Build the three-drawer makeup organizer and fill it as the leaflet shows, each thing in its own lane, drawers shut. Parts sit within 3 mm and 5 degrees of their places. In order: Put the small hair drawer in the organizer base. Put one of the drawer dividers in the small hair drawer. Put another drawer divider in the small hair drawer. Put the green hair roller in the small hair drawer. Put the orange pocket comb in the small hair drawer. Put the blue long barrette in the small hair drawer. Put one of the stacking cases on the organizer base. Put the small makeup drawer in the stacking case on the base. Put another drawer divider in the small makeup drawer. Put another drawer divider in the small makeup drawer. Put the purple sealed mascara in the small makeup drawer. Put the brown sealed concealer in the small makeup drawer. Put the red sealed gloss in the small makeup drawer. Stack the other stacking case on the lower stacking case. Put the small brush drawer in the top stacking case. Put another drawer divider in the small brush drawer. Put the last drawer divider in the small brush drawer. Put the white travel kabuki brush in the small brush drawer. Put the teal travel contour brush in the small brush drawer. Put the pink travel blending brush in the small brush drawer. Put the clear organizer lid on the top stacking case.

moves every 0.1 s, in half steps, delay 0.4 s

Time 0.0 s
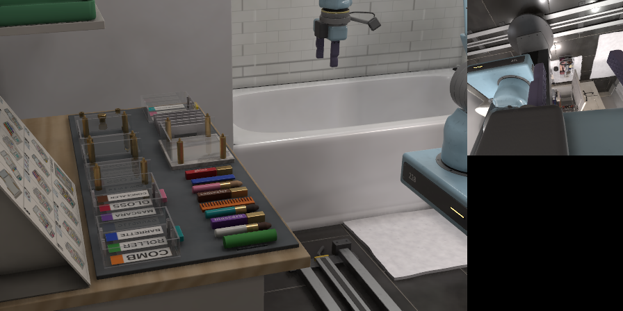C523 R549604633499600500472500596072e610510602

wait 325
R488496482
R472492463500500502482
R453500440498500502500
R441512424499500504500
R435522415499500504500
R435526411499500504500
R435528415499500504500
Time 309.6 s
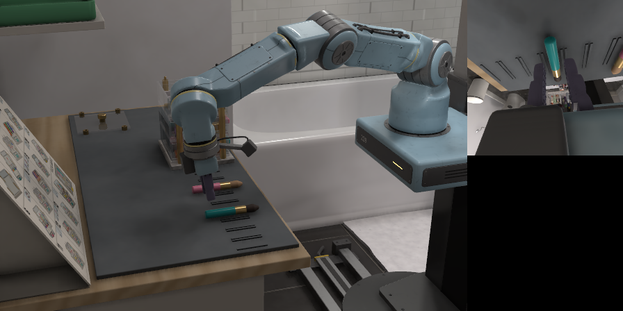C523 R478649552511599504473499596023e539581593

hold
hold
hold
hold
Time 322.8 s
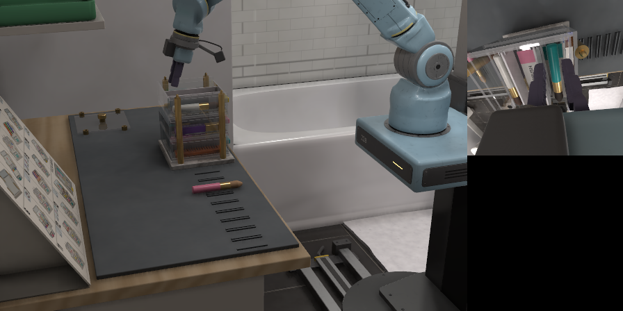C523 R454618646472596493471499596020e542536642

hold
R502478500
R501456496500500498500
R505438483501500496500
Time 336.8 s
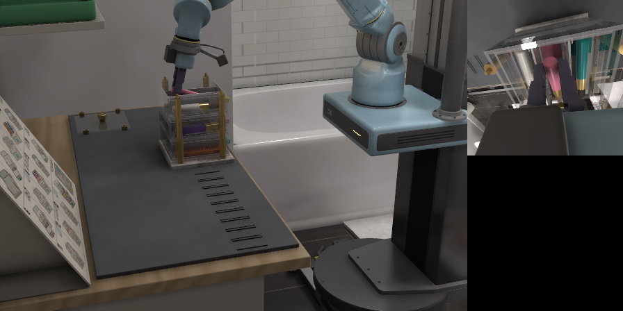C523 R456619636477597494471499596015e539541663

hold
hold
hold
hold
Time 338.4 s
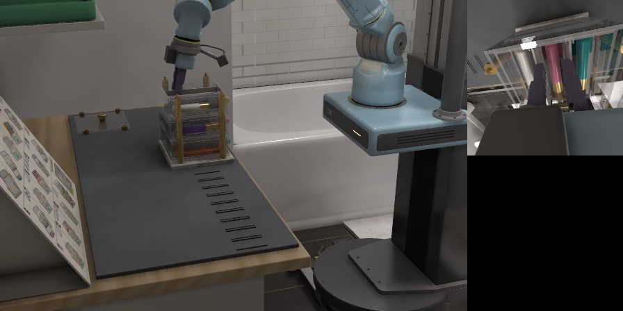C523 R457619635477597494471499596020e540541663

hold
hold
hold
hold
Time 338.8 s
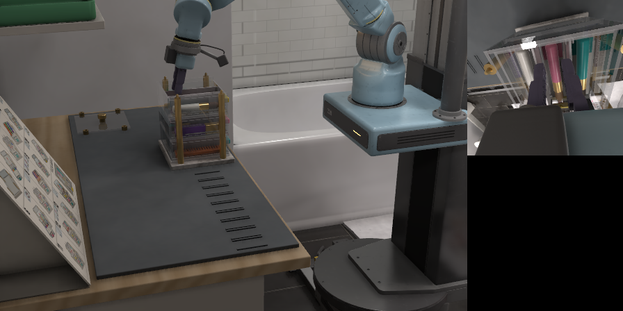C523 R457619635477597494471499596020e540541663

hold
hold
hold
hold
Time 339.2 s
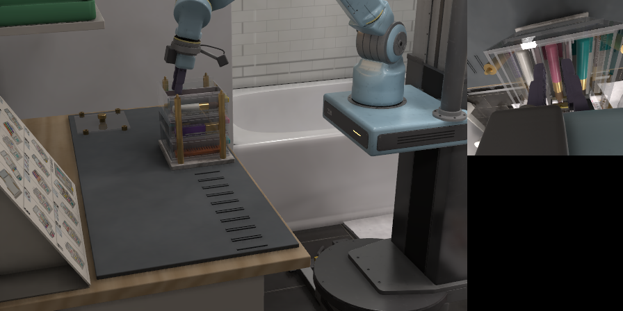C523 R457619635477597494471499596020e540541663

hold
hold
hold
hold
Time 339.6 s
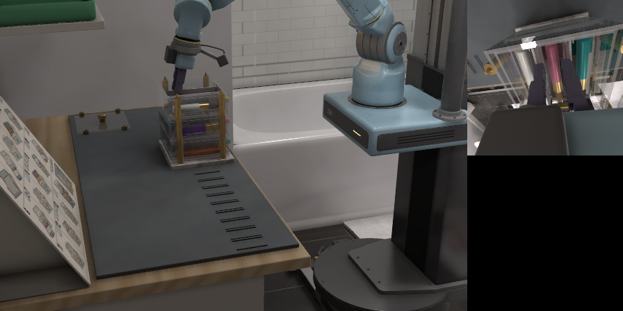C523 R457619635477597494471499596020e540541663

hold
hold
hold
hold
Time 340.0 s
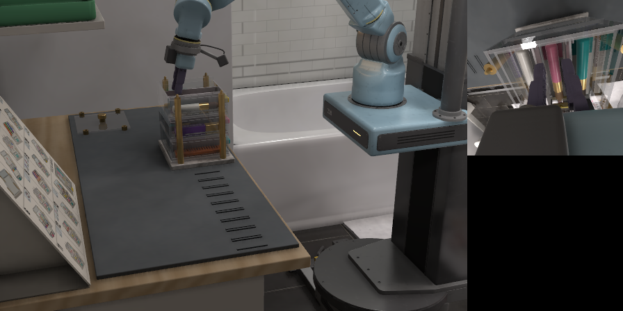C523 R457619635477597494471499596020e540541663

hold
hold
hold
hold
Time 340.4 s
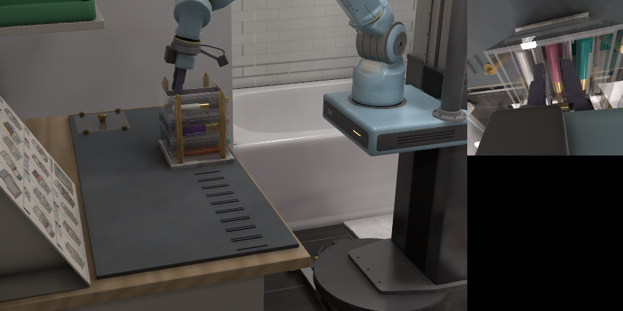C523 R457619635477597494471499596020e540541663

hold
hold
hold
hold
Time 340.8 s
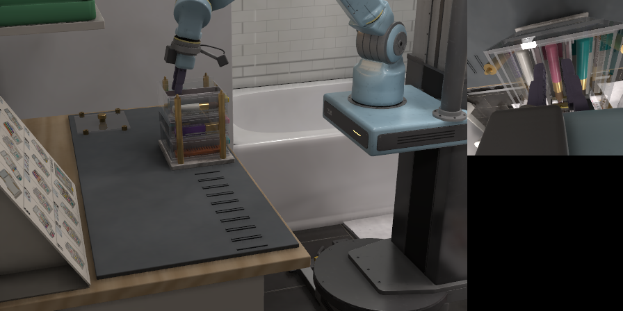C523 R457619635477597494471499596020e540541663

hold
hold
hold
R498478502500504500500
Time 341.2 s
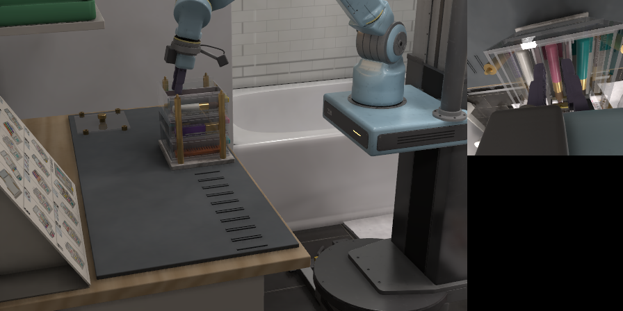C523 R457619635477597494471499596020e540541663

R498458509500510498514
R494454528501530494500
R488466550501548487500
R482480561501560484500
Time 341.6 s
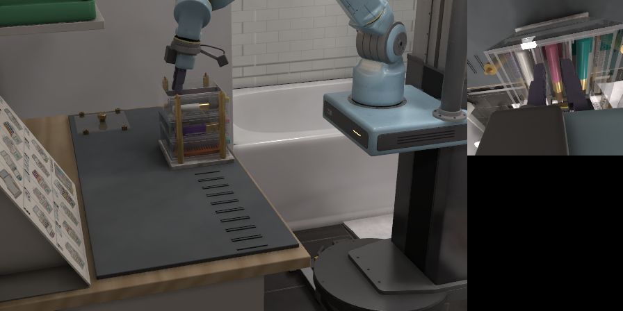C523 R457619635477597494471499596020e540541663

R480492563499564484500
R478502562497566484500
R478508560495566485500
R475512556493566485500
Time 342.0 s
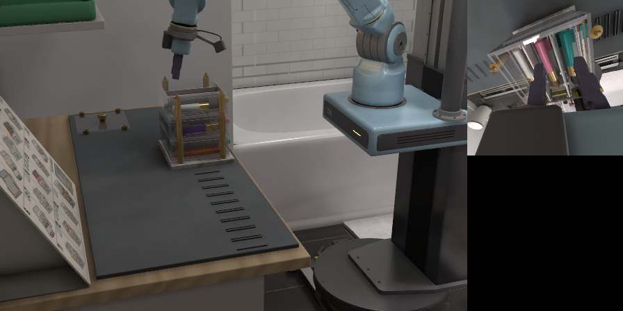C523 R455610641481598499492500600034e540540665

R472514551493566485500
R467518550491566488500
R463520550490566490500e455538520
R461520549486566491500e456538523
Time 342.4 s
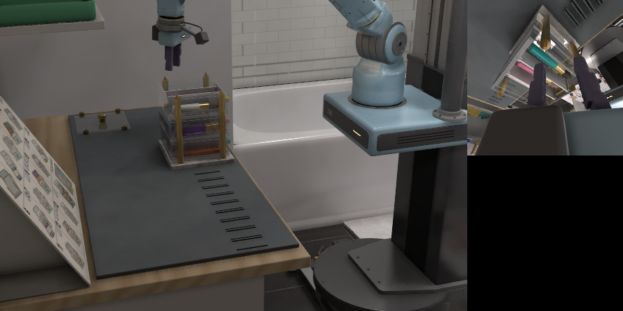C523 R451610655493600503540500591034e533544666

R460522545486564493500
R454526546484566493500
R452526545485564495500
R446528546484566499500
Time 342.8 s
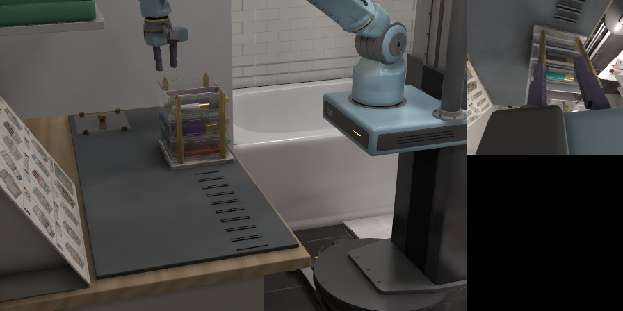C523 R444614666502600497580500560034e523552670

R444530544484566501500
R440532545484566501500
R436534544484566503500
R432536545485566507500
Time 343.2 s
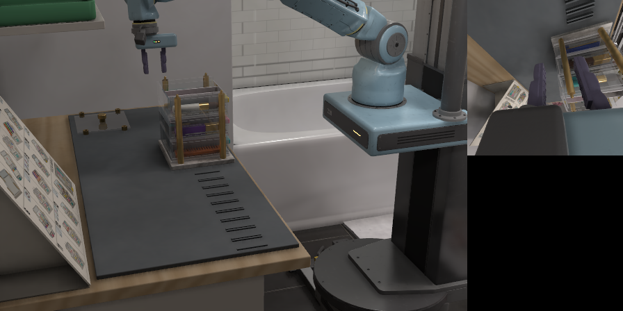C523 R434619675502599484599500515034e513560677

R430540547486566509500
R425544550488568511500
R424548548490566510500
R424558546490562512500
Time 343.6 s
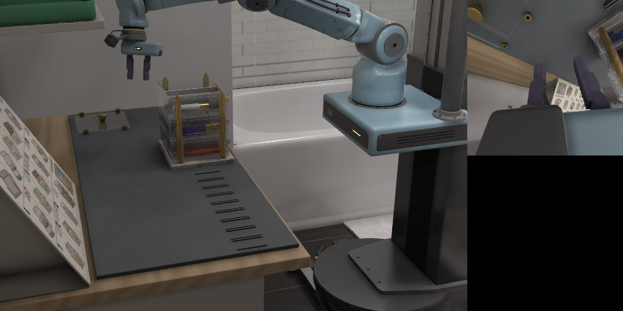C523 R421626685490596474594500466034e506569684

R431564543492554512500
R457556527496534509500
R480544512499514506500
R494522501
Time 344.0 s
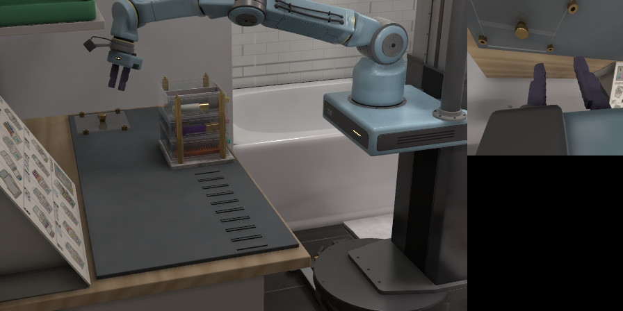C523 R406635695471592474566500425034e499581691

hold
hold
hold
hold
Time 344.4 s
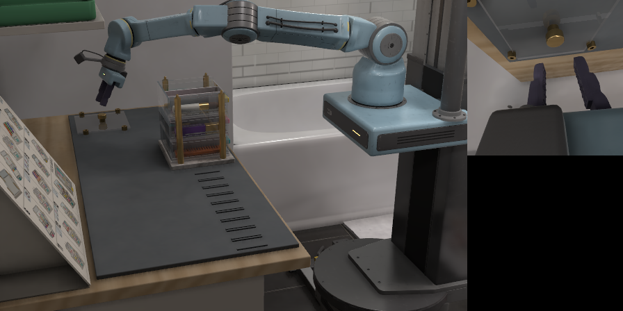C523 R395647701459589480543500410034e495592695

hold
R502500498
hold
hold
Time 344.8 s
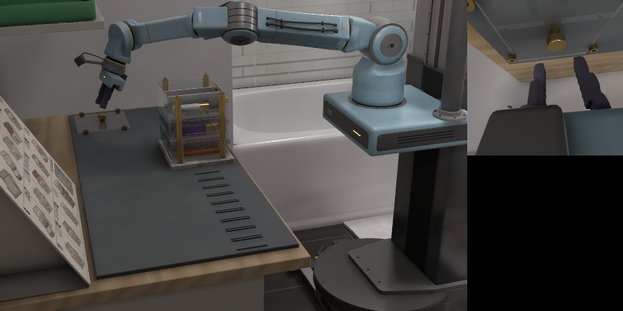C523 R395648701458589480544500410034e495593695

hold
hold
hold
hold
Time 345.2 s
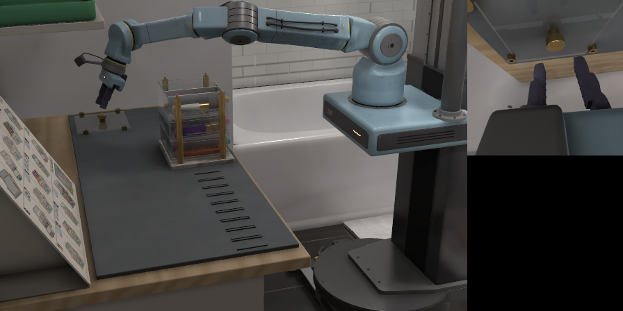C523 R395648701458589480544500410034e495593694

hold
hold
hold
hold
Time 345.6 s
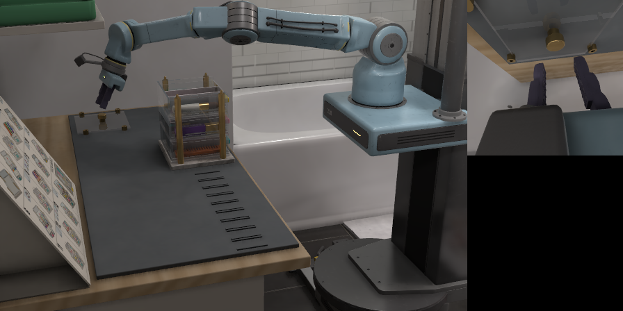C523 R395648701458589480544500410034e496593694

hold
hold
hold
hold
